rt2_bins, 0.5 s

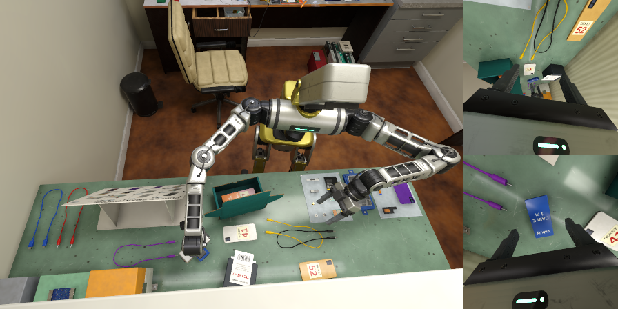R 577 -382 68, -4 -6 -100, -78 63 0, 93. L 404 102 193, 37 -49 -78, 93 19 32, 82. Base. Camera 650 -257 1056, -46 -3 -89, -11 99 3

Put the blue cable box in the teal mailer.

0 127 127 99 130 128 128 46 128 128 128 128 128 128 66 128 128 128
